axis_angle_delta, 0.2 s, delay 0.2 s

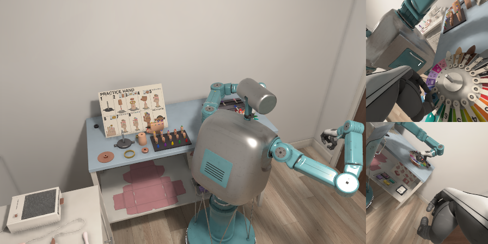R 399 -357 165, 0 0 -100, 55 84 0, 8, tips 18 31 106, 18 64 108, 7 43 74. L 456 150 66, 0 -3 -100, 97 24 -1, 0, tips 17 -35 107, 19 -54 108, 6 -44 69. Base. Camera -1009 -673 1221, 58 57 -58, 69 -72 -2

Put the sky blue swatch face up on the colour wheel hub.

right position: 0.0 0.0 0.0; gripper: 0.7; thumb: 0.0 0.0 0.0; index: 0.0 0.0 0.0; middle: 0.0 0.0 0.0
left position: 0.8 0.2 -0.2; rotation: 0.77 -0.35 0.53 1.2; thumb: 0.0 -0.3 -0.1; index: 0.0 0.3 -0.1; middle: 0.0 0.0 0.0
base: 0.0 0.0 0.0
